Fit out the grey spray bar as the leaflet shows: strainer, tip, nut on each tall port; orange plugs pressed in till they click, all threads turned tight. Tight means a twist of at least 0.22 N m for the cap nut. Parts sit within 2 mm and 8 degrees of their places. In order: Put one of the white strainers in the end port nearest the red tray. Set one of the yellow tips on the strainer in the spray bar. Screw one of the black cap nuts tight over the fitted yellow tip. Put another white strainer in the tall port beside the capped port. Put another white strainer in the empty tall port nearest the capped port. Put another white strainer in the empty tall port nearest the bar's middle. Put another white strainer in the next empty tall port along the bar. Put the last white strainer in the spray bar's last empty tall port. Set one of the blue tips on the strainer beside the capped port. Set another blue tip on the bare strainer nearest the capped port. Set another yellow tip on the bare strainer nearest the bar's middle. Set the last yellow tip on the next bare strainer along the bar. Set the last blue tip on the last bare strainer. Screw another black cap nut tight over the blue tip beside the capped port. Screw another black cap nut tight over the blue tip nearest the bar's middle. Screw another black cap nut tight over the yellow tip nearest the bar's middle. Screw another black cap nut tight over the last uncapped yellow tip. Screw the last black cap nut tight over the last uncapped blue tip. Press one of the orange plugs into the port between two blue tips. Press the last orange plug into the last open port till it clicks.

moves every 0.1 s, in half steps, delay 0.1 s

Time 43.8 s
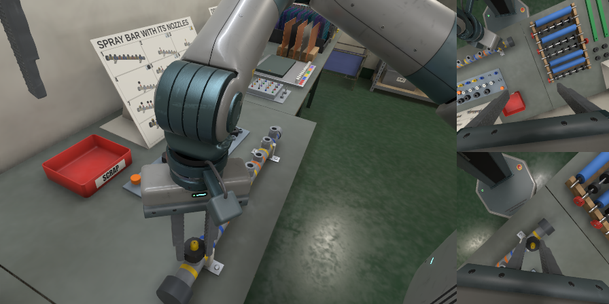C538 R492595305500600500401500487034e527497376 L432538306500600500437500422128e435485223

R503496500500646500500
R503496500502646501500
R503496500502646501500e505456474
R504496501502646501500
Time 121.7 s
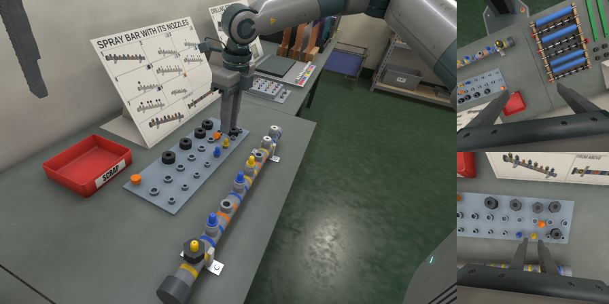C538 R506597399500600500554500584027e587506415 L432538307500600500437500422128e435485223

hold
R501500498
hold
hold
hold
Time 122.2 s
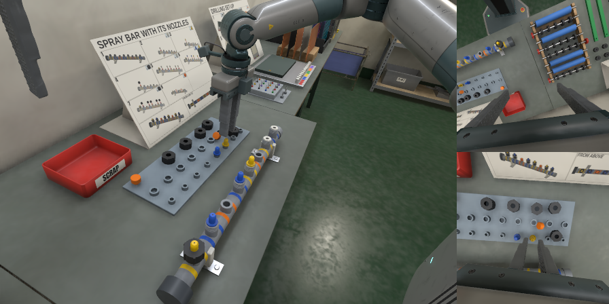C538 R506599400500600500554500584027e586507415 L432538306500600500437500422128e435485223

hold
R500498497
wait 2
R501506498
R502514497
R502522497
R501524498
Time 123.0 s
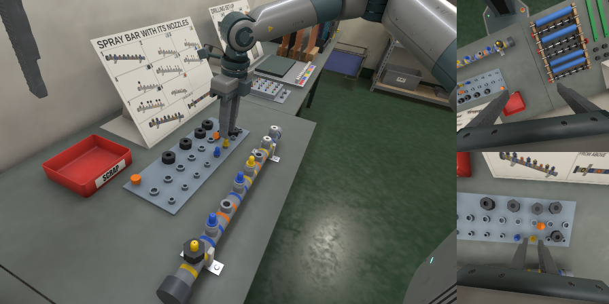C538 R506601400500600500554500584027e586507415 L432538306500600500437500422128e435485223

R501526498
R501526498
R501526498
R501526498
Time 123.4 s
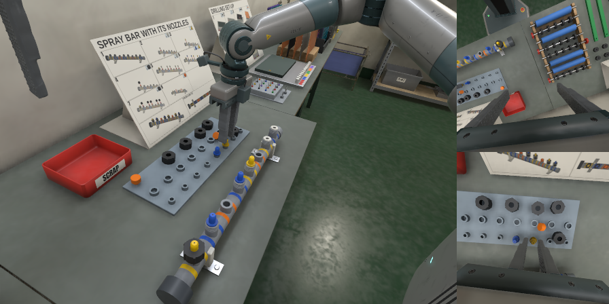C538 R506605400500600500554500584027e585510415 L432538306500600500437500422128e435485223

R503520500
R503512500
R501504498
hold
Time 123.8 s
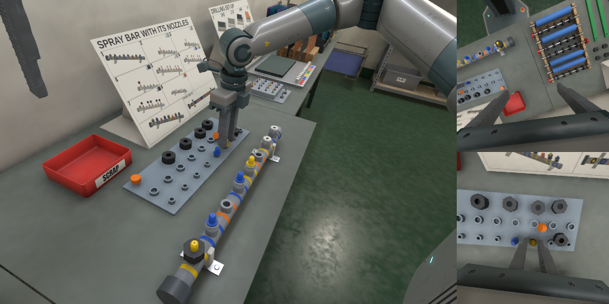C538 R506609400500600500554500584027e584512416 L432538306500600500437500422128e435485223

hold
R501498498500500500473
hold
hold
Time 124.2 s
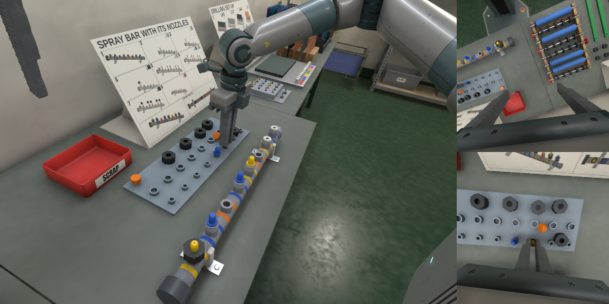C538 R506609400500600500554500584012e584512416 L432538306500600500437500422128e435485223

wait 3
R501486498
R501472498e498484496
R501452498e502474494
R507434498e510466493
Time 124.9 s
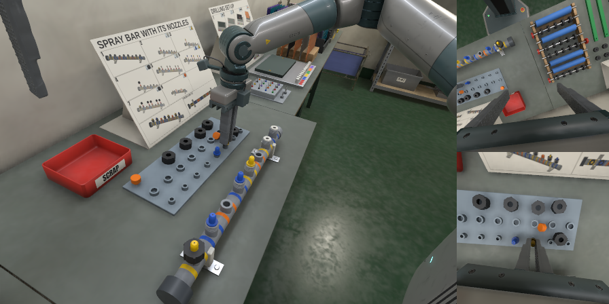C538 R506607400500600500554500584012e585511416 L432538307500600500437500422128e435485223

R523420490
R542410482
R563404473
R578406467
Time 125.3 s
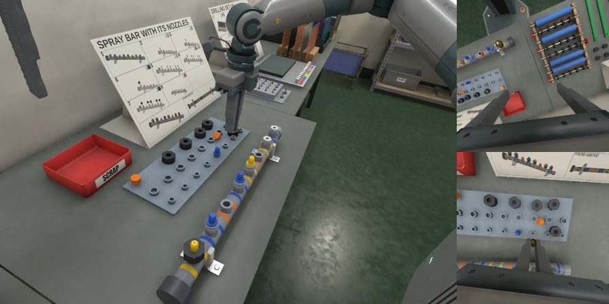C538 R510594398499600501554500584012e589505415 L432538306500600500437500422128e435485223

R588418464
R592436462e579474495
R585462464e572486497
R574486469e557496498
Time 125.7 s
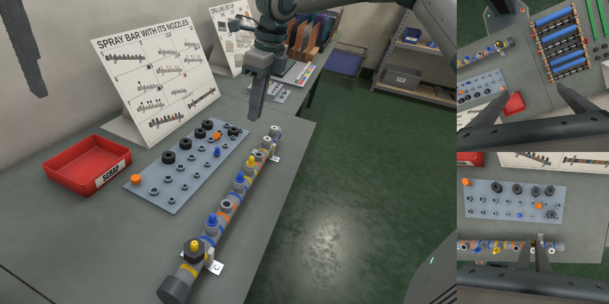C538 R523581392499600501554500584012e603499414 L432538306500600500437500422128e435485223

R553506477
R534516485
R516514492
hold
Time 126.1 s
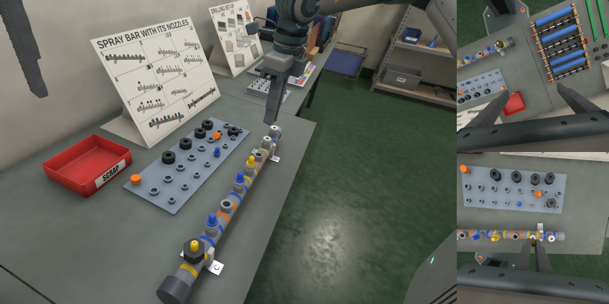C538 R532582389500600500554500584012e612499414 L432538306500600500437500422128e435485223

R502502497
hold
hold
R501514498
R501526498
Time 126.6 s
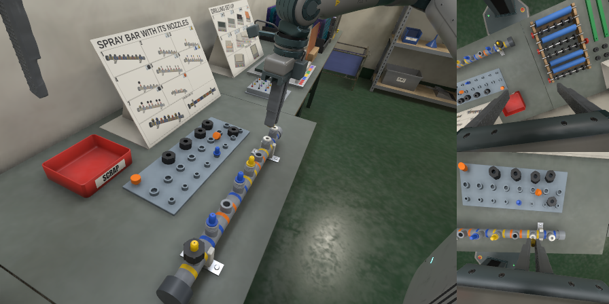C538 R532583389500600500554500584012e612500414 L432538306500600500437500422128e435485223

R501536498
R501536498
R501530498
R501524498
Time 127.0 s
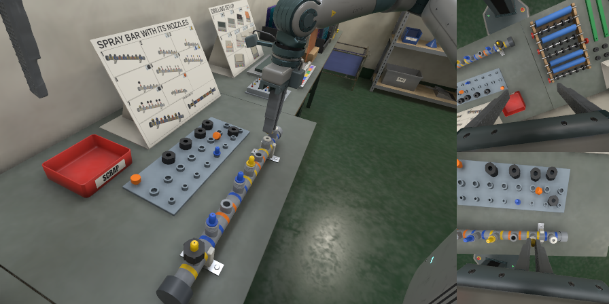C538 R532588389500600500554500584012e611502415 L432538307500600500437500422128e435485223

R501518498
R501514498
R501512498
R501510498
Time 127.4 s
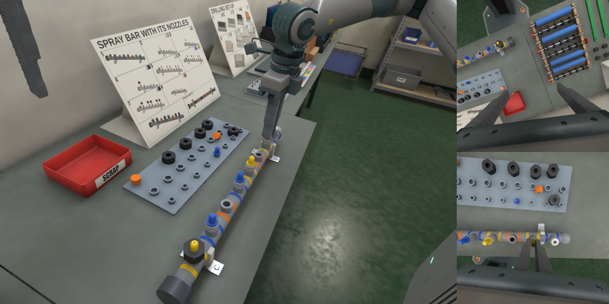C538 R532592389500600500554500584012e610504416 L432538306500600500437500422128e435485223

hold
hold
hold
hold
R501500498500500500512
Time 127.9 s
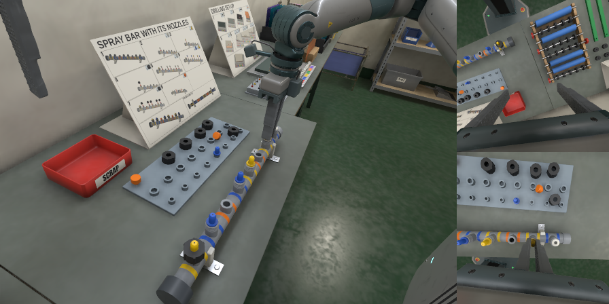C538 R532593389500600500554500584012e610505416 L432538306500600500437500422128e435485223

hold
hold
hold
R500490497
R500478497
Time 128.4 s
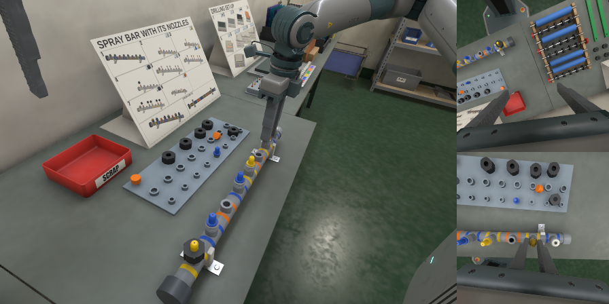C538 R532593389500600500554500584024e610505416 L432538306500600500437500422128e435485223

R497462498
R490446497e493472492
R468444499e470466490
R438450498e438464488
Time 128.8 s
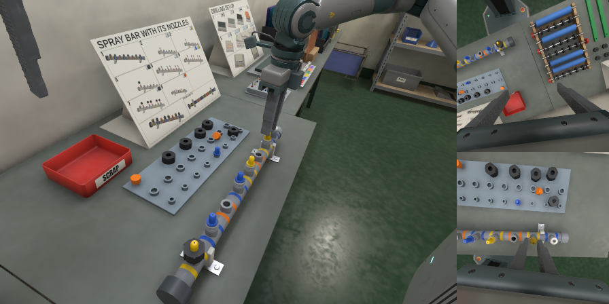C538 R531587389500600500554500584024e611503415 L432538307500600500437500422128e435485223

R410476499500500500503e407476490
R391510498e386492491
R390540499e380510492
R398556498
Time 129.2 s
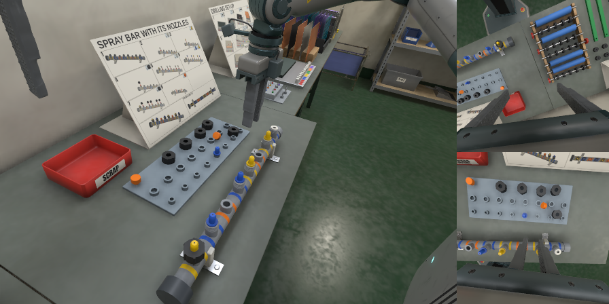C538 R517584389500600500554500584027e598498414 L432538306500600500437500422128e435485223

R416562499
R434560497
R453554499
R470544500
